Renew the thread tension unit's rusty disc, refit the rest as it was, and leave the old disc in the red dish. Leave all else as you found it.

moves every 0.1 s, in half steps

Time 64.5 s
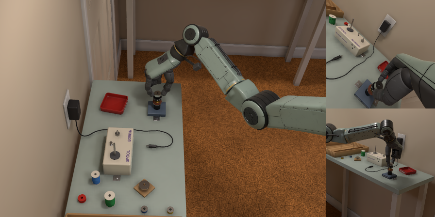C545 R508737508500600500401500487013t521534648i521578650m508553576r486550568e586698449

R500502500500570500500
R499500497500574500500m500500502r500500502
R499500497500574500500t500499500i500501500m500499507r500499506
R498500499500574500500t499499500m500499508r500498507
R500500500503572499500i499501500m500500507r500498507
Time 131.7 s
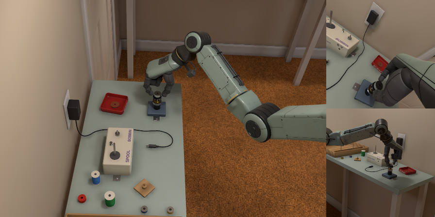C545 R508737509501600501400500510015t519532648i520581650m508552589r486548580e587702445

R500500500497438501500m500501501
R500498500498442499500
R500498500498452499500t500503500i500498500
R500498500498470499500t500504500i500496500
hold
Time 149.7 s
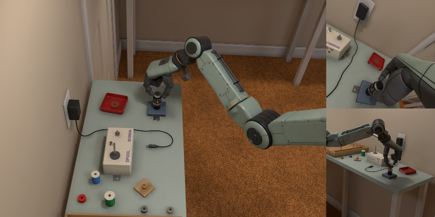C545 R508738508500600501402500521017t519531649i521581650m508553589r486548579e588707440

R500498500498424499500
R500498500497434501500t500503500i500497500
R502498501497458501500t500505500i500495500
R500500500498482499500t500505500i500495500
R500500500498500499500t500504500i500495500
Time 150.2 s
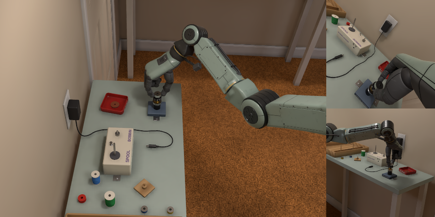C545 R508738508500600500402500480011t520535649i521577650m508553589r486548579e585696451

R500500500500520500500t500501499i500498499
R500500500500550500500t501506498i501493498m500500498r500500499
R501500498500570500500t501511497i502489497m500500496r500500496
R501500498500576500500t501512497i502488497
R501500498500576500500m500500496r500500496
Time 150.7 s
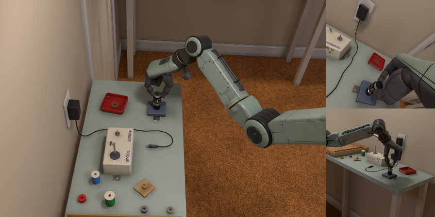C545 R508738508500600499406500533009t519536648i521576650m508553586r486548576e588707441

R500500500500574500500t502512497i501488496m500500496r500500497
R500500500503572499500m500500496r500500497
R500500500503572499500m500500496r500501497
R499500497501572498500
R499498497501574498500m500500497r500501497
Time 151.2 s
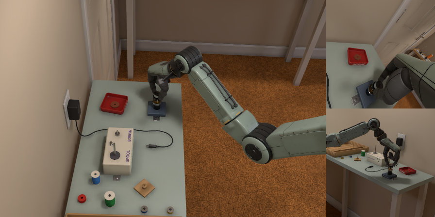C545 R508738508500600499449500586009t519537648i521576650m508553580r486549571e586712430

R498500499501574498500i502488497m500500497r500501497
R498500499501574498500
R500498500501576498500m500501498r500501498
R498500499501578498500
R498500499501576498500
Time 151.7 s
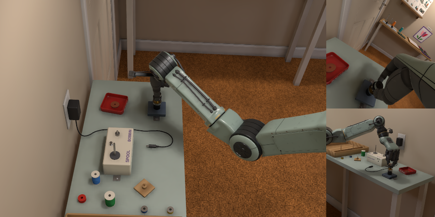C545 R508738508499600500511500599009t519536648i521575650m508554576r486551568e575706428

R500498500499570497500
R500498500499566497500
R498498499499560497500t502508498i501492498r500501500
R500498500499544497500t500502500i500498500r500501500
R500498500499526497500t500499500i500501500r500499500
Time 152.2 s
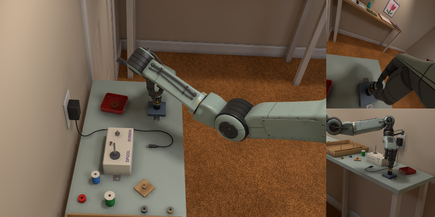C545 R508738509500600500565500576011t518535649i521576650m508554576r486551567e562691433

R500498500501512498500r500499500
R501500498t501500500i500501500
Rt501500500i500501500
Rt501497500i500503500
hold
Rm500500501r500500501
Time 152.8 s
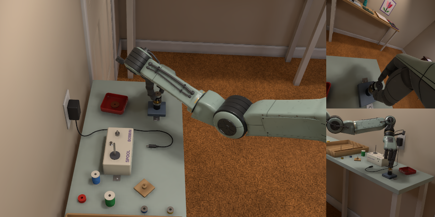C545 R508738508500600501567499574016t519532649i521579650m508554576r486550567e561688434

R500500500500492500500i499501500m500499506r500499506
R500500500500470500500m500500507r500499508
R500500500499452502500
R500500500499444502500m500499507r500499506
R500500500500434500500
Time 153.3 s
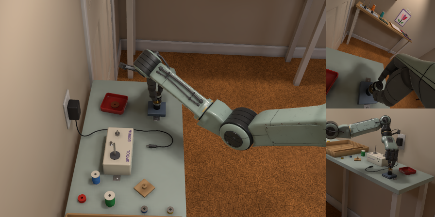C545 R507738508500600500541500591017t519531649i520580650m508553584r486549576e568699430

R502502501500426500500m500499505r500499503
R502502501500424500500
R500500500500424500500r500500501
R500500500499424502500
R500500500499426502500
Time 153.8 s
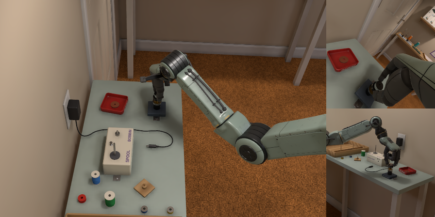C545 R508738508501600500470500596016t519531649i520580650m508552589r486548580e581711428

R502500501499428502500
R500500500499428502500
R500500500499428502500
R499500502497428501500
R499500502497428501500
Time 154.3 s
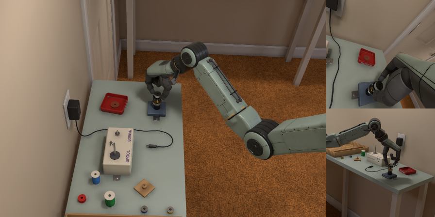C545 R508738508501600501416500555016t519531649i520580650m508552589r486548580e588711435

R500500500497428501500
R502500501498428499500
R502500501498426499500
R500500500497426501500t501501500i500498500
R500498500497442501500t501504500i501495500
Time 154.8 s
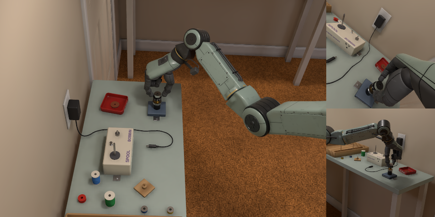C545 R508738508500600501401500489016t519532649i520580650m508552589r486548580e586699448

R500498500497468501500t501505500i501494500
R500498500498492499500t500504500i500495500
R501498498500508500500t500499500i500498499
R500500500500530500500t500504499i501493498m499500499r500500499
R500500500500556500500t501510498i502489497m500500496r500500496
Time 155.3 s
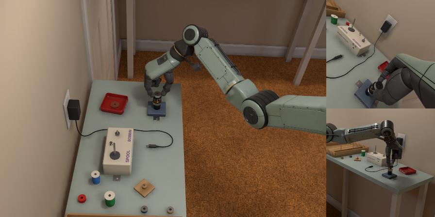C545 R507738508500600500402500480012t519534649i521576650m508552589r486548580e586698450

R500500500500570500500t501511497i502488497
R501500498500574500500t501512497i501487497m500500496r500500496
R501500498500574500500m500500496r500500497
R500500500501572498500t502511497i502487496m500500496r500500497
R500500500501572498500m500500496r500501497
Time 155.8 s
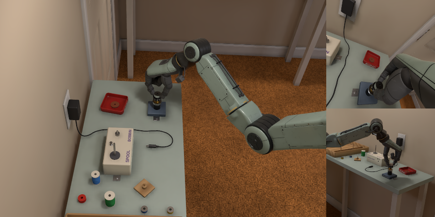C545 R507738508500600499414500551009t519536648i521575650m508553582r486548573e588710436

R501500498501574498500
R501500498503574499500m500500496r500501497
R501500498503572499500
R501500498501572498500m500501497r500501497
R498500499499574497500
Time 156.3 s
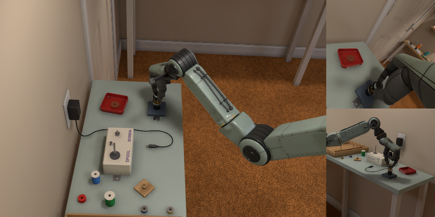C545 R508738509499600500466500594009t520536648i521575650m508553577r486550569e583711428

R498500499499576497500
R499500497501578498500i501488496r500501499
R499498497501576498500
R499498497499570497500
R498498499499566497500
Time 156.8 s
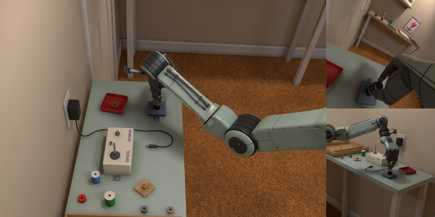C545 R508738509499600500536500593010t519536648i521575650m508554576r486551567e569701430

R500498500499560497500t501508498i501492498
R501498498499546497500t500502500i500498500
R499498497499522497500t501500500i500501500
R498498499501486498500t501499500
R501500498500456500500i500500499
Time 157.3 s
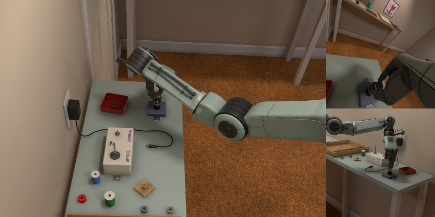C545 R507738509500600500560500580012t519534649i521577650m508554576r486551567e563692433

R501500498500444500500t500499500i500501500
R500500500500436500500t500498500i500502500
R500502500500428500500
R502502501500424500500t500499500
R502500501499422502500i500501500m500499504r500499503
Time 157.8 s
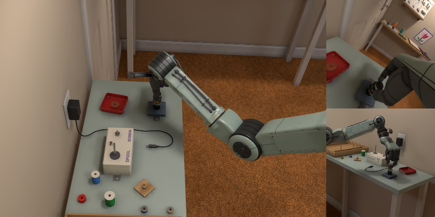C545 R507738508501600500508500600015t520532648i521579650m508554576r486551567e576707428

R502500501499424502500m500499508r500498507
R500500500499426502500t500499500i500501500m500497506r500497508
R500500500499428502500m500500507r500499507
R500500500500428500500m500501506r500500505
R500500500498428499500
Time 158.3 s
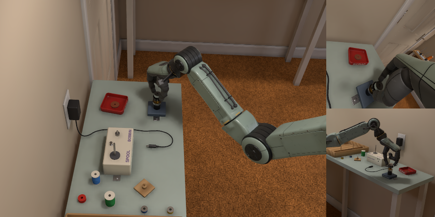C545 R508738508501600501441500581015t519532648i521580650m508552586r486549577e586712431

R501500503497428501500i499500500r500500502
R501500503497428501500
R500500500497428501500
R500500500497426501500
R500500500497426501500
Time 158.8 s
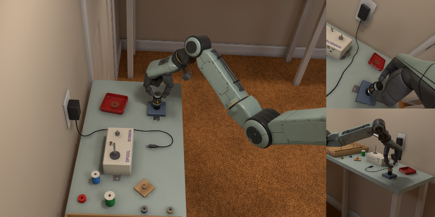C545 R507738508501600501402500518016t519532648i520581650m508553589r486549579e588706442

R502500501497426501500i500499500m499500501
R502498501497442501500t500503500i501496500
R500498500498466499500t500504500i501495500
Rt500504500i500495500
R501500498498506499500t500504500i500499500
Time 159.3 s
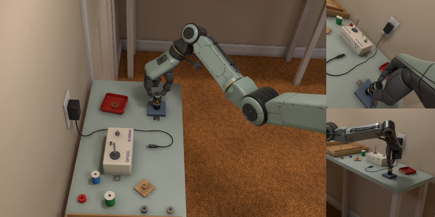C545 R507738508500600500403500475012t520534649i521577651m508553590r486549579e584694452

R501500498500528500500t500502500i500496499
R500500500500554500500t501506498i501492497m500500497r500500498
R500500500500570500500t502511497i502487496m500500496r500500496
R501500498500574500500t502511497
R501500498500574500500t502511497i502488497m500500496r500500497
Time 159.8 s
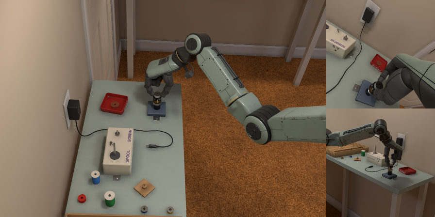C545 R507738508500600500401500517009t519536648i521575650m508553587r486549577e588706441

R500500500502572501500m500500496r500500497
R500498500503572499500r500500497
R501500498501574498500m500500496r500501497
R500500500501574498500r500501497
R500500500501572498500t503511498m500500496r500501497
